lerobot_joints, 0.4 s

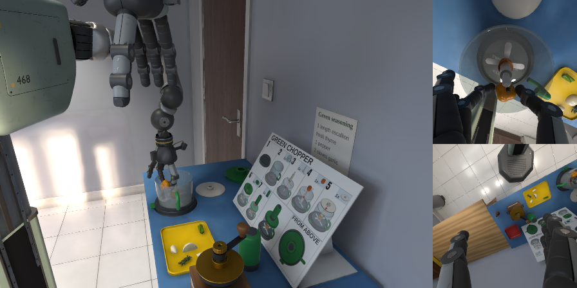R joints 154 34 -128 116 -72 47 72, 441 -200 1379, 0 0 -100, 0 100 0, 126, tips 0 -75 145, 23 74 147, 0 74 147, -23 74 147. L joints 80 60 -117 129 -63 -27 -68, 320 269 961, 0 -1 -100, 74 -67 1, 35, tips 0 27 145, 23 -89 140, 0 -25 147, -23 -89 139. Torso joints 927. Base. Camera 584 -583 1436, -9 93 -35, 100 10 -1
{"right_j1.pos": 154.2, "right_j2.pos": 34.0, "right_j3.pos": -128.3, "right_j4.pos": 116.0, "right_j5.pos": -71.7, "right_j6.pos": 46.5, "right_j7.pos": 71.7, "right_grip.pos": 100, "right_thumb_x.pos": 0.0, "right_thumb_y.pos": -75.3, "right_thumb_z.pos": 145.1, "right_index_x.pos": 23.0, "right_index_y.pos": 73.6, "right_index_z.pos": 146.7, "right_middle_x.pos": 0.0, "right_middle_y.pos": 73.6, "right_middle_z.pos": 146.7, "right_ring_x.pos": -23.0, "right_ring_y.pos": 73.6, "right_ring_z.pos": 146.7, "left_j1.pos": 79.6, "left_j2.pos": 60.1, "left_j3.pos": -117.4, "left_j4.pos": 129.0, "left_j5.pos": -62.7, "left_j6.pos": -26.5, "left_j7.pos": -68.3, "left_grip.pos": 27, "left_thumb_x.pos": 0.0, "left_thumb_y.pos": 27.5, "left_thumb_z.pos": 145.1, "left_index_x.pos": 23.0, "left_index_y.pos": -88.9, "left_index_z.pos": 139.6, "left_middle_x.pos": 0.0, "left_middle_y.pos": -24.9, "left_middle_z.pos": 147.1, "left_ring_x.pos": -23.0, "left_ring_y.pos": -88.6, "left_ring_z.pos": 139.2, "t1.pos": 926.6, "forward.pos": 0.0, "left.pos": 0.0, "turn_left.pos": 0.0}

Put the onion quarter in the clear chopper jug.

{"right_j1.pos": 154.1, "right_j2.pos": 34.0, "right_j3.pos": -128.4, "right_j4.pos": 115.9, "right_j5.pos": -71.7, "right_j6.pos": 46.5, "right_j7.pos": 71.6, "right_grip.pos": 100, "right_thumb_x.pos": 0.0, "right_thumb_y.pos": -75.3, "right_thumb_z.pos": 145.1, "right_index_x.pos": 23.0, "right_index_y.pos": 73.6, "right_index_z.pos": 146.8, "right_middle_x.pos": 0.0, "right_middle_y.pos": 73.6, "right_middle_z.pos": 146.8, "right_ring_x.pos": -23.0, "right_ring_y.pos": 73.6, "right_ring_z.pos": 146.8, "left_j1.pos": 86.8, "left_j2.pos": 54.2, "left_j3.pos": -114.6, "left_j4.pos": 132.8, "left_j5.pos": -70.0, "left_j6.pos": -19.8, "left_j7.pos": -58.7, "left_grip.pos": 33, "left_thumb_x.pos": 0.0, "left_thumb_y.pos": 27.5, "left_thumb_z.pos": 145.1, "left_index_x.pos": 23.0, "left_index_y.pos": -100.3, "left_index_z.pos": 131.3, "left_middle_x.pos": 0.0, "left_middle_y.pos": -26.2, "left_middle_z.pos": 147.1, "left_ring_x.pos": -23.0, "left_ring_y.pos": -99.2, "left_ring_z.pos": 131.9, "t1.pos": 926.8, "forward.pos": 0.2, "left.pos": -0.1, "turn_left.pos": 0.0}
